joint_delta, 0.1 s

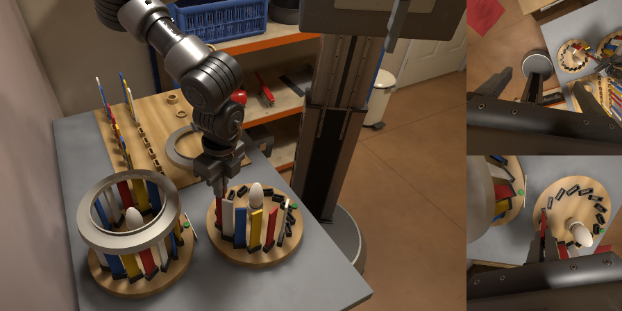R joints 85 45 -112 107 -67 -11 94, 457 -320 182, 0 -1 -100, -84 54 0, 5. L joints 148 -6 -130 99 -33 50 -160, 456 -1 546, 0 0 -100, 0 -100 0, 110. Torso joints 934. Base. Camera 954 -221 759, -72 -10 -68, -14 99 0

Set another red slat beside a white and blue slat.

R496500500497503499496495 L500500500499500500500500 B500500500
